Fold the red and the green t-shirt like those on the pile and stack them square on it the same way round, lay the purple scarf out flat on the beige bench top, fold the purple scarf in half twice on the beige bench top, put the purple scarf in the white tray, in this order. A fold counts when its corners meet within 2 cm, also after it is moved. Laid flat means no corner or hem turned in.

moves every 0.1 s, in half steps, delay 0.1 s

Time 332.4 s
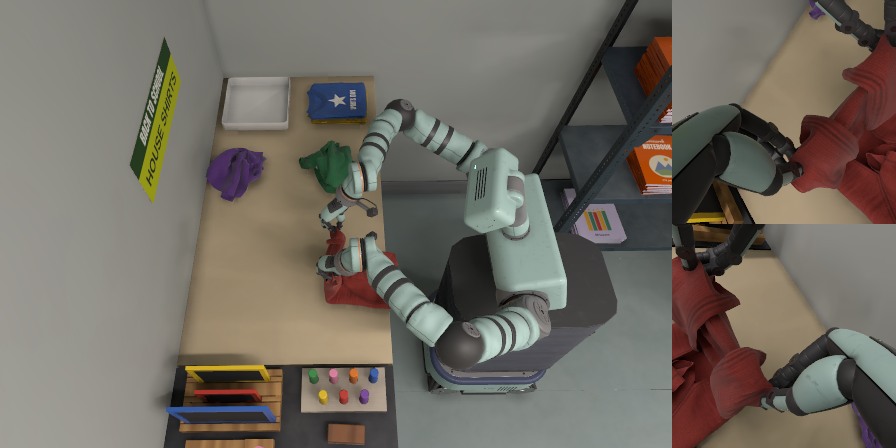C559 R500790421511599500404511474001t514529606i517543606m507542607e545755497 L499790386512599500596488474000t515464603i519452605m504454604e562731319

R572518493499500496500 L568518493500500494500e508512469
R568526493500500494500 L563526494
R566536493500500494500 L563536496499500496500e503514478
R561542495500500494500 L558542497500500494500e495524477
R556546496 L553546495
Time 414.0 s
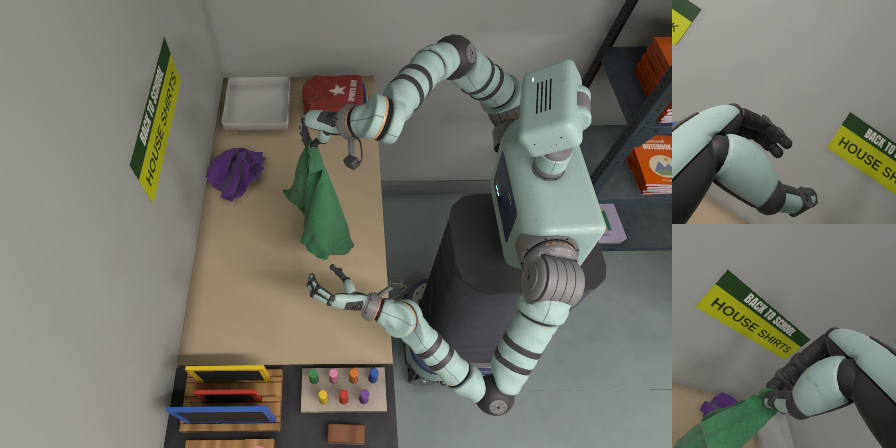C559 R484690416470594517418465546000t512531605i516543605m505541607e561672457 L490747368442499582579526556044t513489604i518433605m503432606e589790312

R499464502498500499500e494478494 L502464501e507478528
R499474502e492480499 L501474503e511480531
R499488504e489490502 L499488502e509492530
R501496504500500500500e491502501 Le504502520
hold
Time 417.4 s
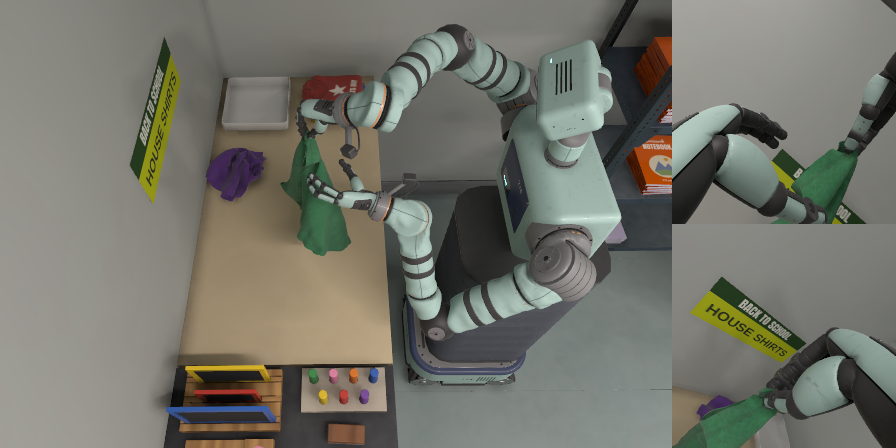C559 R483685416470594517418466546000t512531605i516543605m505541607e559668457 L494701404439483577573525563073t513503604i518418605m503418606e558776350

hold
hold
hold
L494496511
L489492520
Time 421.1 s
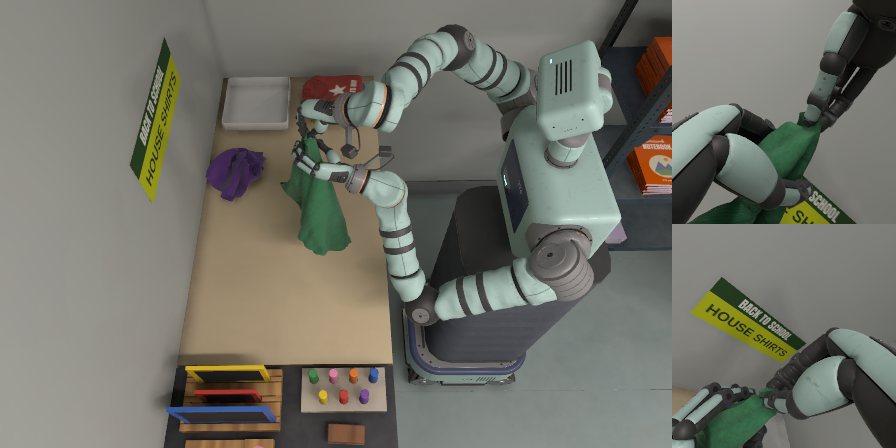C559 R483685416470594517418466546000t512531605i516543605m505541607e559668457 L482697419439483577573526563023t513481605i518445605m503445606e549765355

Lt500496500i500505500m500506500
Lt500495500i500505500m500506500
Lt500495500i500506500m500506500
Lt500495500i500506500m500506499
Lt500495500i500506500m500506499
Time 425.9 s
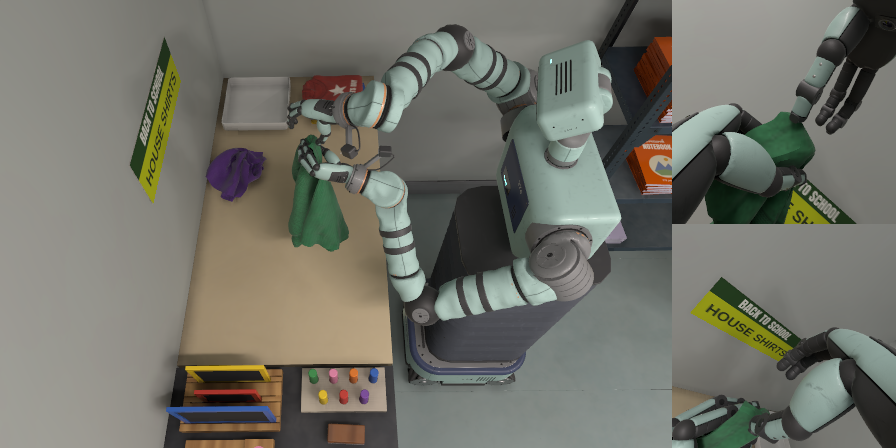C559 R483685416470594517418466546050t513508604i518570605m503571606e559668457 L482697419439483577573526563000t513470605i517457605m504459606e549765355

hold
hold
hold
hold
hold
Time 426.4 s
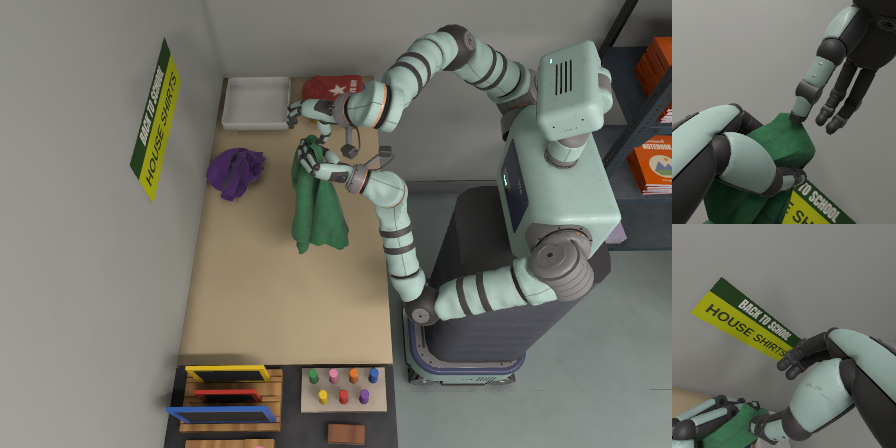C559 R483685416470594517418466546050t513508604i518571605m503571606e559668457 L482697419439483577573526563000t513470605i517457605m504459606e549765355

hold
hold
R506476508
R509456516
R511458525501494503500
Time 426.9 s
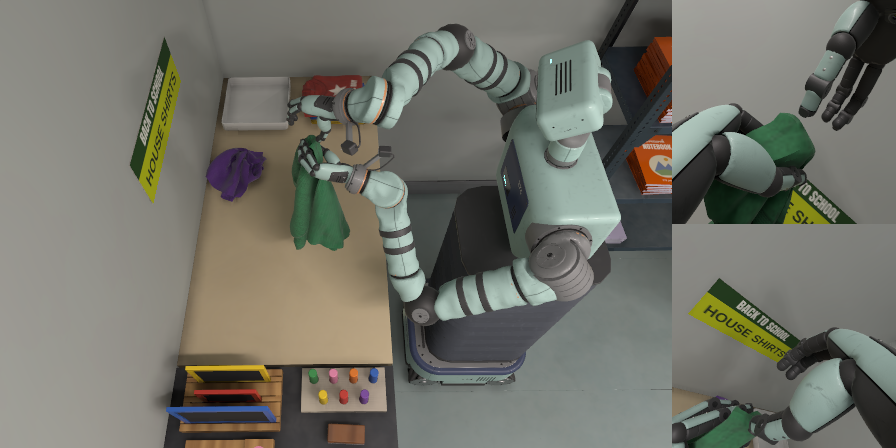C559 R484680417470594517418466546050t513508604i518571605m503571606e560667457 L482697419439483577573526563000t513470605i517457605m504459606e549765355

R512468534502486507500
R511478542501478509500
R510486546503474510500
R509490549503472510500
R508492551503472510500
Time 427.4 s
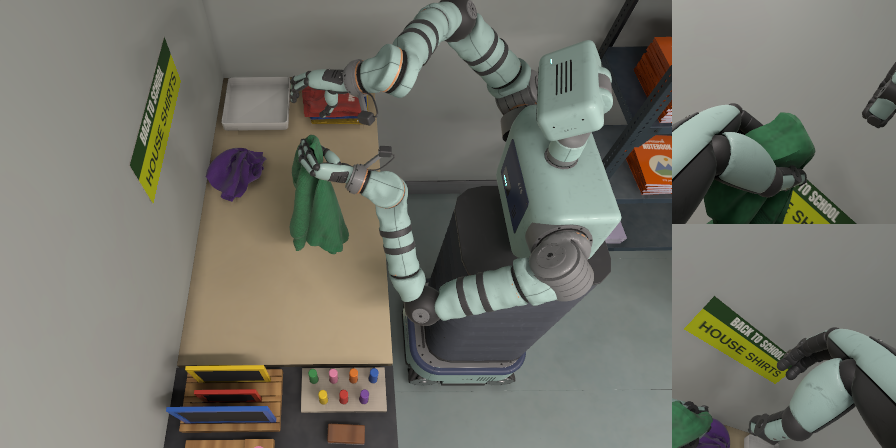C559 R485675427461591513414459530050t513508604i518571605m503571606e561663474 L482697419439483577573526563000t513470605i517457605m504459606e549765355

R507494553502472511500
R507494553503474510500
R506496544502480507500
R504496533501486504500
R503496516
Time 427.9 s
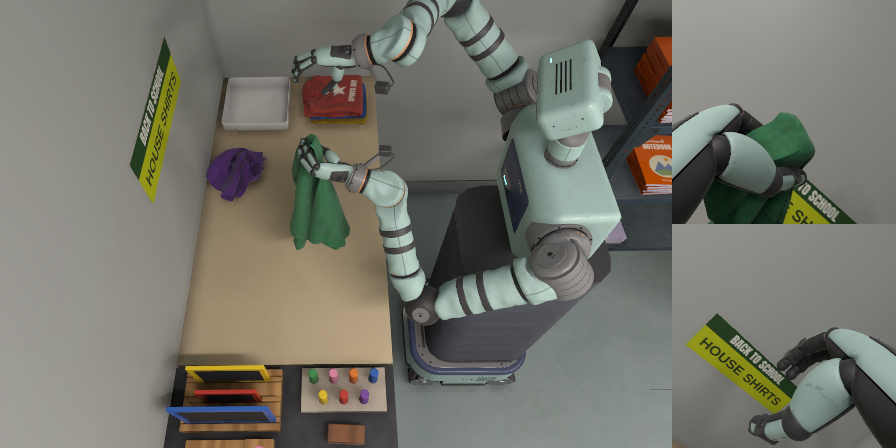C559 R486674441450587504414450508050t513508604i518571605m503571606e563667500 L482697419439483577573526563000t513470605i517457605m504459606e549765355

R503498503
R503498497500500500500
hold
hold
hold
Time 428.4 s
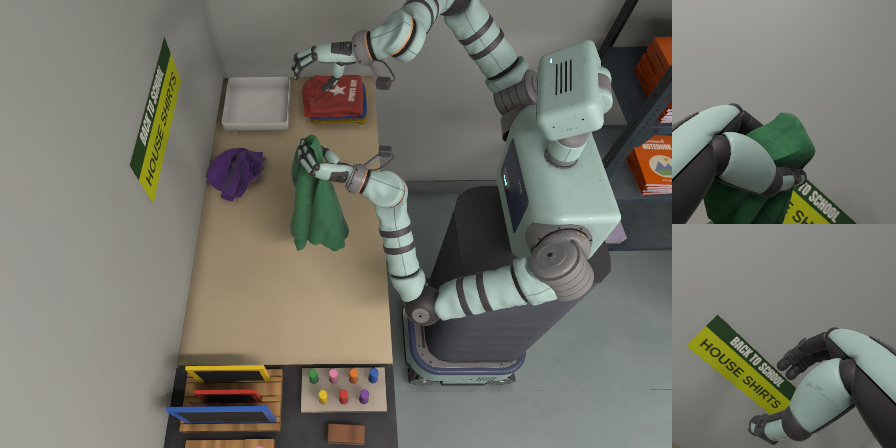C559 R486674441450587504414450507050t513508604i518571605m503571606e563667502 L482697419439483577573526563000t513470605i517457605m504459606e549765355

hold
R504508512494498500500 L502494494500502500500
R504522525485496499500 L502492488500504500500
R504532537479496499500 L503490486500508500500
R504540544473496497500 L503490484500510500500
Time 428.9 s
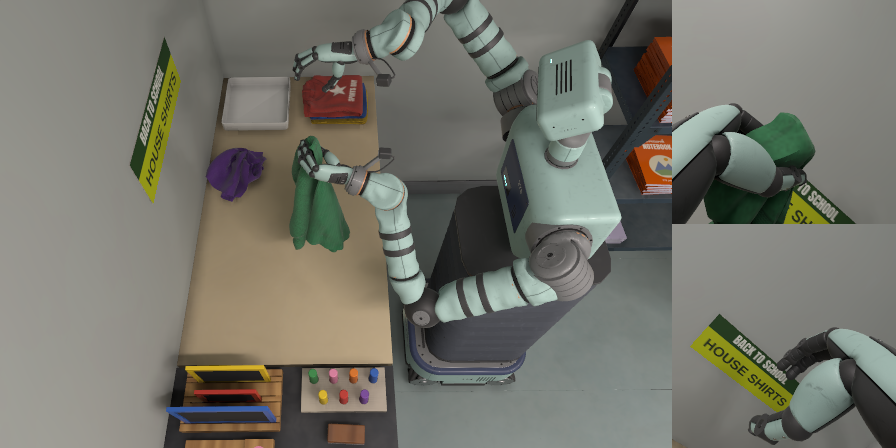C559 R486678445450587497413451509050t513508604i518571605m503571606e564669506 L482697417441483579574526562000t513470605i517457605m504459606e549765354

R506544544471494499500 L506488483498510499500
R505548540471494499500 L504488482498510499500
R507548534472494497500e522536554 L505488480500512500500
R507550530472494497500 L505488479500512500500
R506552525471494499500 L505488480500510500500
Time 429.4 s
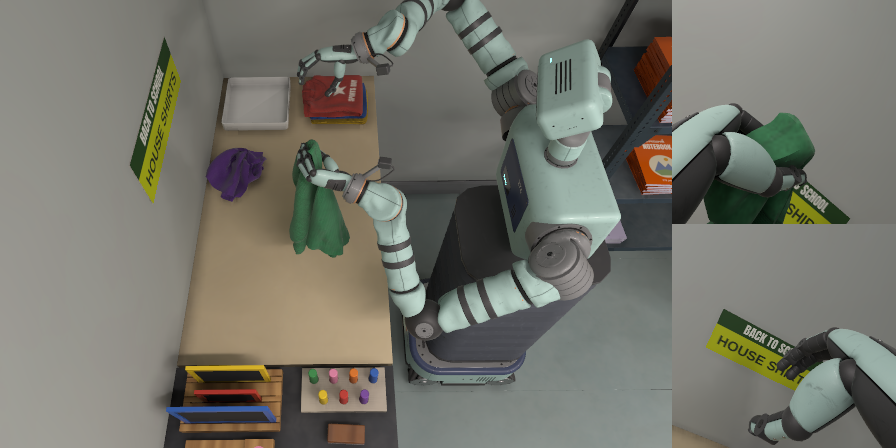C559 R487693456453582468412457518050t513508604i518571605m503571606e570682526 L483694413450484585581526552000t513470605i517457605m504459606e548761343

R506552521473494499500 L504488482500510500500
R507554517473494497500 L504488482500510500500
R506556513472494497500 L503488480498510499500
R506556508472494497500 L505488480498510499500
R508558503471494499500 L504488482500510500500
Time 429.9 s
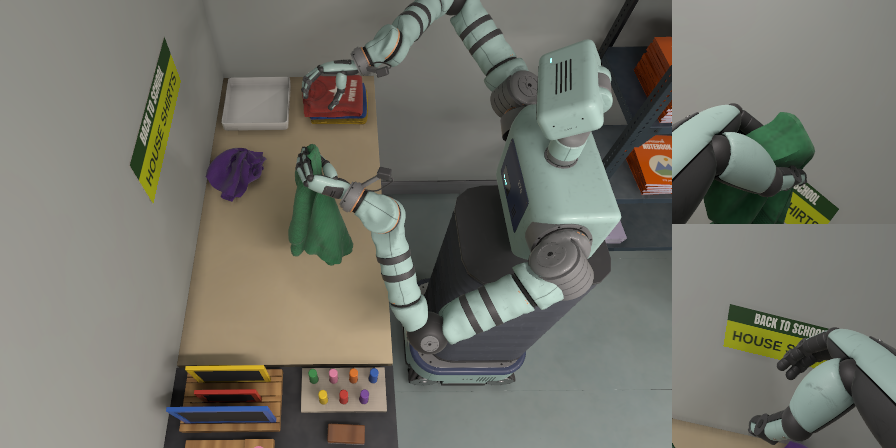C559 R488707460457573447410463524050t513508604i518571605m503571606e574691534 L483692408458485589585526545000t513470605i517457605m504459606e548758336

R509560499473494499500 L504486482500512500500e502476463
R509562499473492499500 L504486482500512500500e503472461
R508564496471494499500 L504488482500510500500
R509566492472494497500 L504488482498510499500
R510568491472494497500 L504488482498510499500
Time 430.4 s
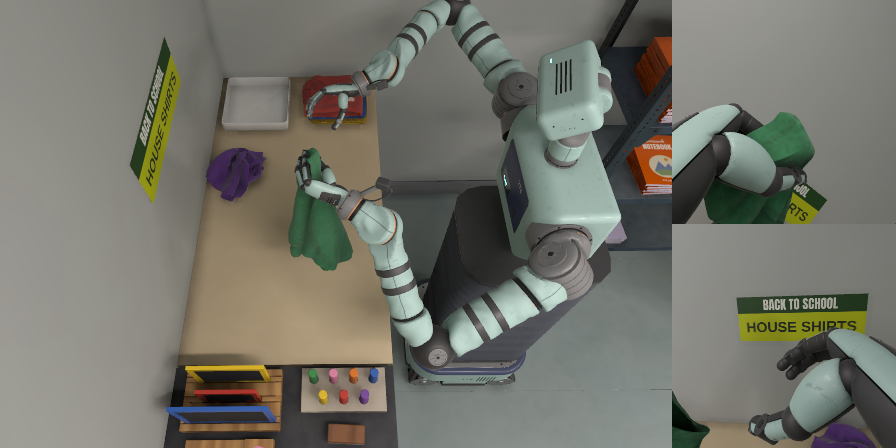C559 R490725459461556427408472527050t513508604i518571605m503571606e577703540 L484690404467485593590526536000t513470605i517457605m504459606e549752327

R509568486471494499500 L504488482500510500500
R508570482473494499500 L505486485500512500500
R509572480473494499500e496618501 L505486485500512500500
R510574478471494499500e503640492 L504488482500510500500
R510574478473494499500e511644480 L505488485500510500500
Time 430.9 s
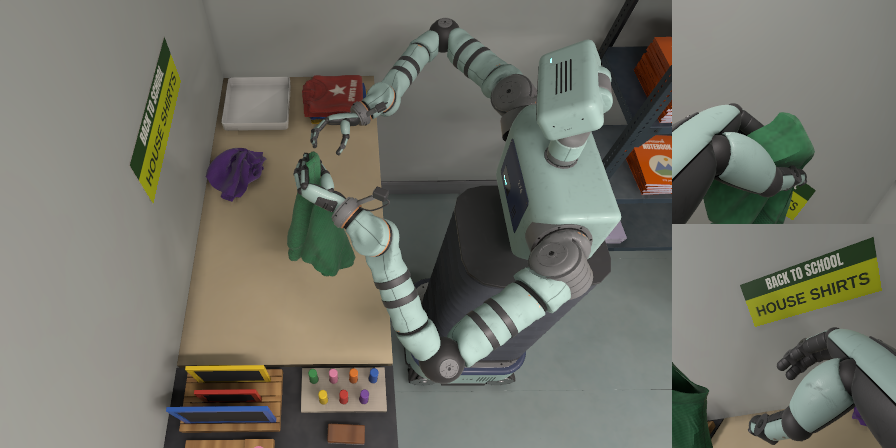C559 R492744454468535412406482528050t513508604i518571605m503571606e575727542 L485687400477485596593525526000t513470605i517457605m504459606e551745318

R509560480479496499500e517620476 L504488489500508500500
R507540485485498499500e514586477 L503488491500504500500
R507520492491500501500e508548484 L504494493
Re502516494
R503496499500500500500
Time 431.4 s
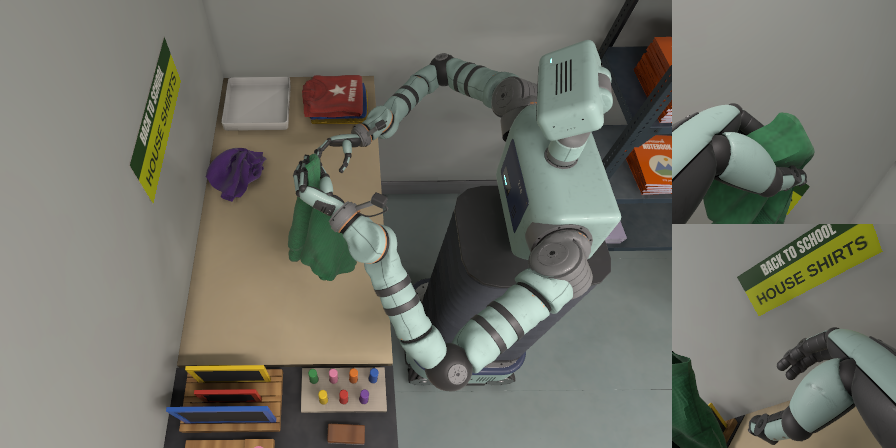C559 R493756450470521407405486528050t513508604i518571605m503571606e579754538 L485685398481486597594525522000t513470605i517457605m504459606e553739313

hold
hold
hold
hold
R501496496 L504498499
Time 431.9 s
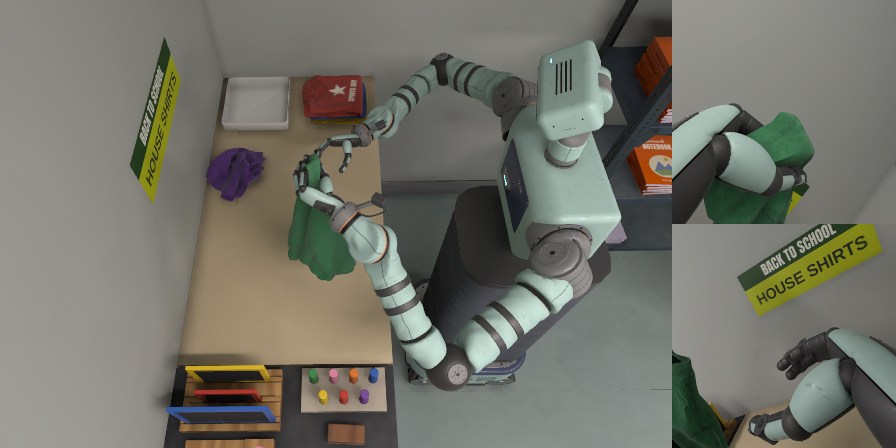C559 R493756450470521407405486528050t513508604i518571605m503571606e579753538 L485685398481486597594525522000t513470605i517457605m504459606e553739313

R502496494
hold
hold
hold
hold
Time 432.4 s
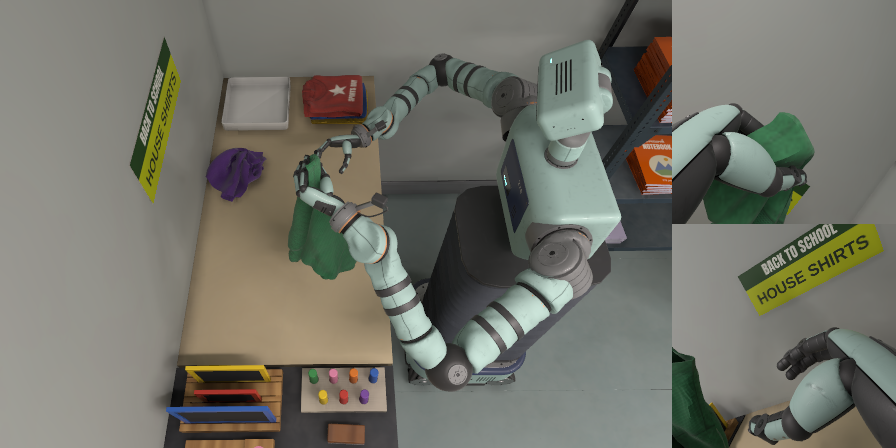C559 R493756449470521407405486528050t513508604i518571605m503571606e578753538 L485685398481486597594525522000t513470605i517457605m504459606e553740313

hold
hold
hold
hold
hold
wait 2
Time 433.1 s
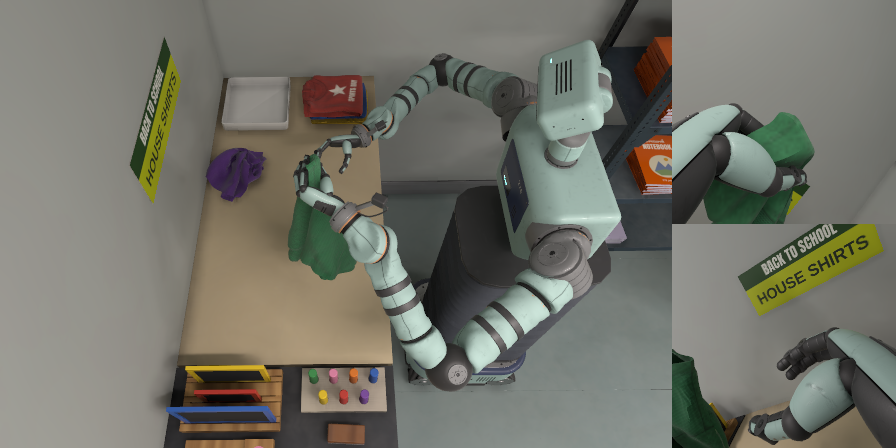C559 R493756449470521407405486528050t513508604i518571605m503571606e578753538 L485685398481486597594525522000t513470605i517457605m504459606e553740313

hold
hold
hold
R502500488t500498500i500502500m500502500
R500504475t500494500i500506500m500506500
R500508462
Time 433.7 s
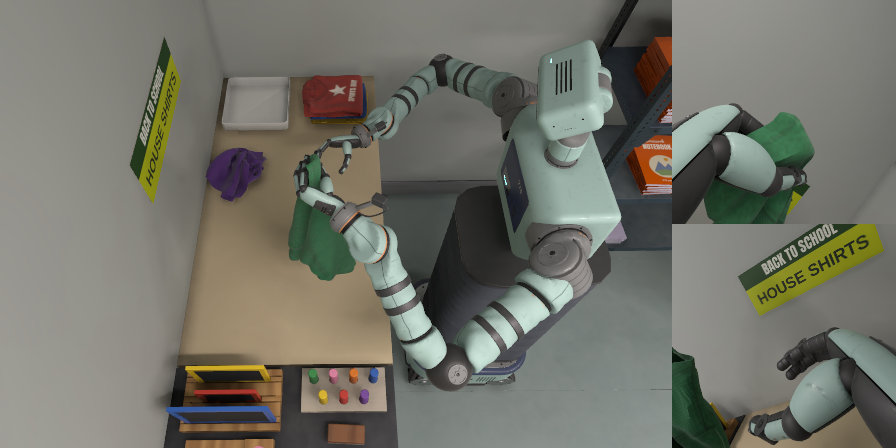C559 R493756448470521407405486528051t513508604i518571605m503571605e578754537 L485685398481486597594525522000t513470605i517457605m504459606e553740313

R500510456 L503498499500502500500
R500510451
R501510454
R501508465
R501504477 L504496499
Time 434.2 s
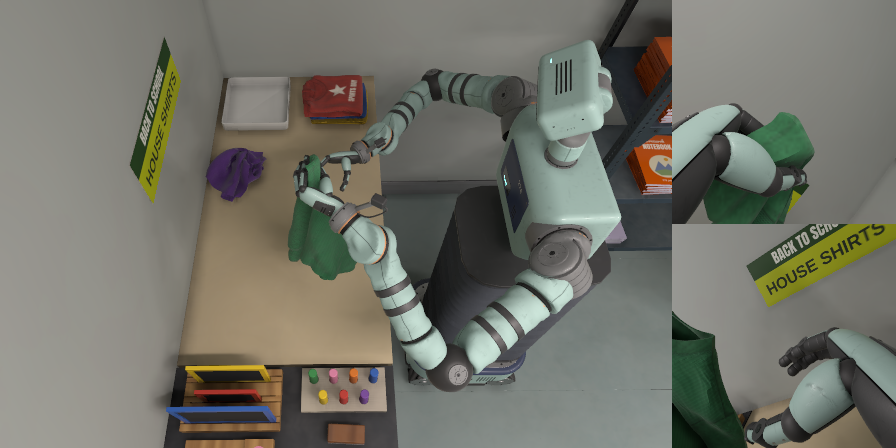C559 R493759437470521407405486528062t513502604i518576605m503576605e572762529 L485686398482486597594525521000t513470605i517458605m504459606e553739313

R502500488
hold
hold
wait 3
R502498501
R501498503
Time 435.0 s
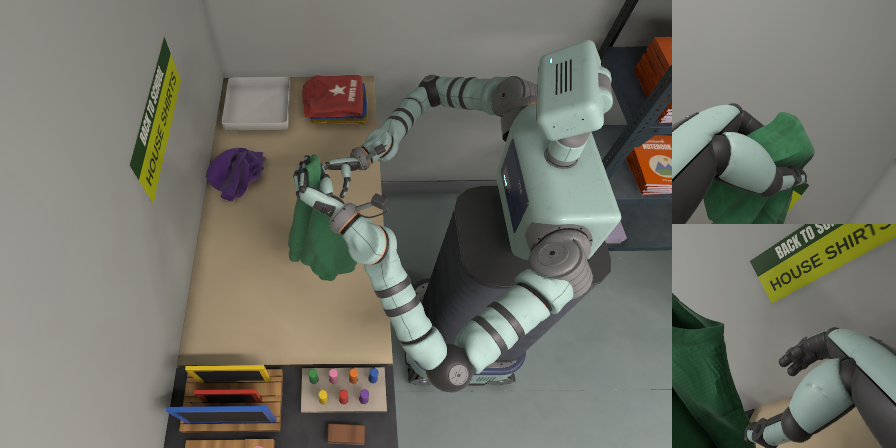C559 R492760433470521407405486528062t513502604i518576605m503576605e571764526 L485685397482486597594525521000t513470605i517458605m504459606e553739313

hold
hold
hold
R499500491495496502500
R496504482489494502500
R493510477486494504500
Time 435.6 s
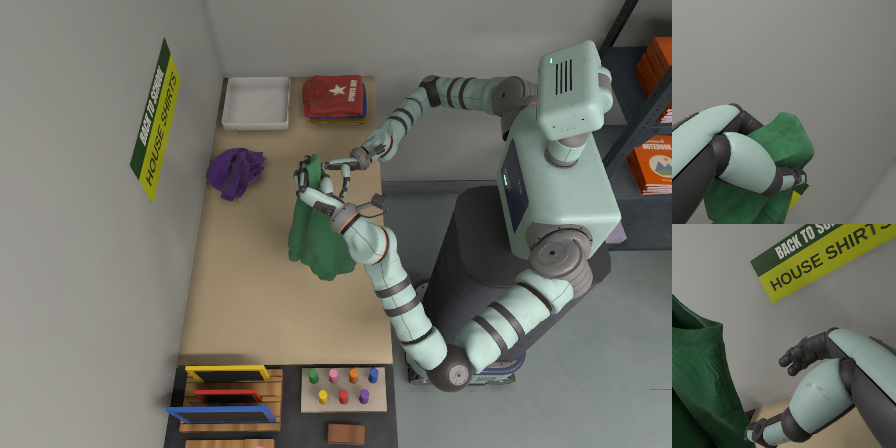C559 R492761432472518406404486526062t513502604i518576605m503576605e571766524 L485685397482486597594525521000t513470605i517458605m504459606e553739313

R491512471484492505500
R489512469484490505500
R491510470484490505500
R493506477486494504500
R495504484491496501500
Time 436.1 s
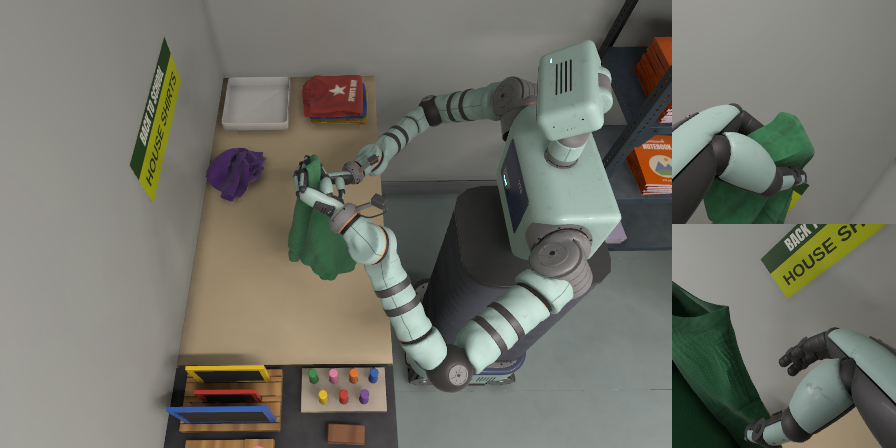C559 R489764425479504402403486521062t513502604i518576605m503577605e571775515 L485685397482486597594525521000t513470605i517458605m504459606e553739313

R499502491496498501500
L504496501
hold
hold
R504502495501504498500t500502500
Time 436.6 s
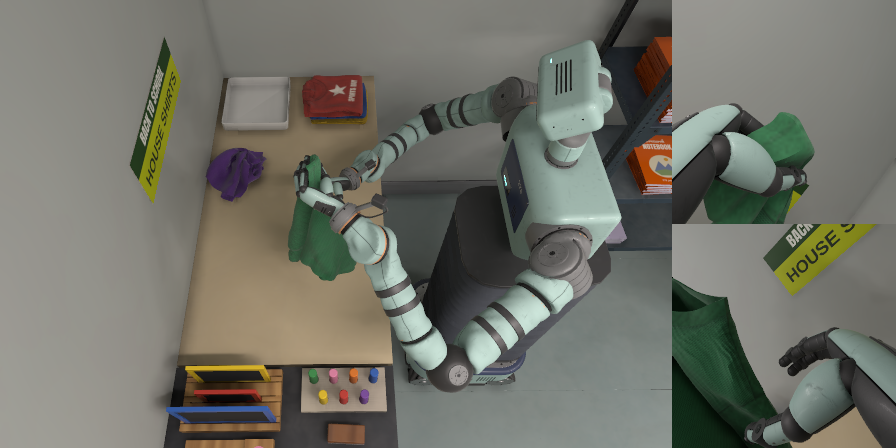C559 R488765423480500402403486520062t513502604i518576605m503577605e572778511 L485685397482486597594525521000t513470605i517458605m504459606e553739313

R504510489503508497500t500508500i500496500m500498499
R504514482506512496500t500504500i500498500m500498500
R503516478508514494500t500505500i500497500
R503514473506510494500t500499500m500497500e494508475
R501510473503506497500m500498500e492506474
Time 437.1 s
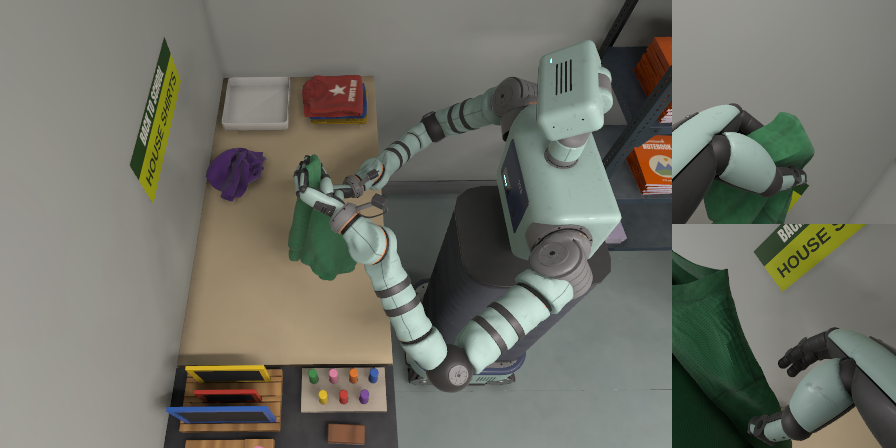C559 R488769418472505404405489528054t513507604i518574605m503575605e573782507 L485685397482486597594525521000t513470605i517458605m504459606e553739313

R497508472503504499500i500499500
R495504471
R496500475
R497498484
R500498494
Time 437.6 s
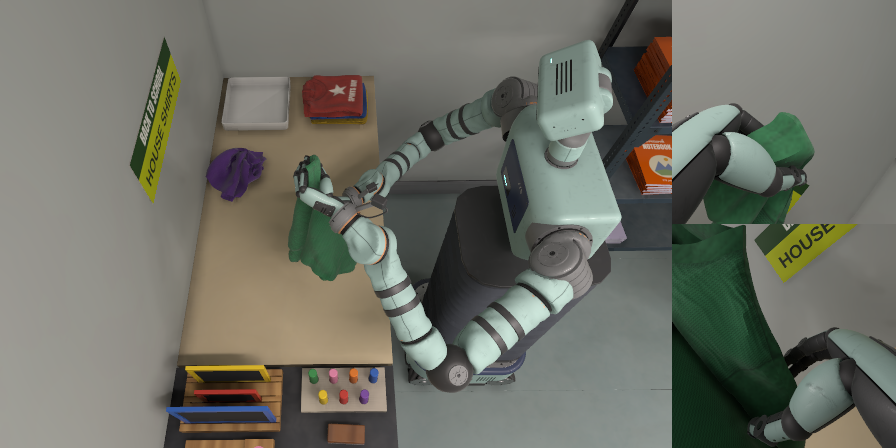C559 R487771410470507405405490530054t513506604i518573605m503573605e571783499 L485685397482486597594525521000t513470605i517458605m504459606e553739313

hold
R502496501
R502496501
Rt500503500i500497500m500497500
R505498504t500506500i500495500m500495500
R506498506m500495500
R508496509t500505500i500495500m500495500
